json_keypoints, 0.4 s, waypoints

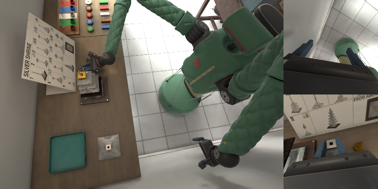R 910 -311 38, 86 -19 -47, -22 -98 0, 32. L 440 455 131, 0 0 -100, 0 -100 0, 110. Base. Camera 772 230 880, -19 -25 -95, -92 38 9
{"right": {"points": [806.5, -288.1, 94.3, 915.8, -285.9, 38.3, 904.2, -337.0, 38.2]}, "left": {"points": [439.8, 454.6, 250.6, 439.5, 389.8, 130.5, 439.6, 519.8, 130.7]}, "base": [0.0, 0.0, 0.000]}

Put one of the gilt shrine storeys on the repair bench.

{"right": {"points": [805.4, -288.1, 98.1, 917.0, -275.5, 42.1, 900.8, -347.4, 42.1]}, "left": {"points": [439.8, 454.7, 250.7, 439.5, 389.8, 130.6, 439.6, 519.8, 130.8]}}
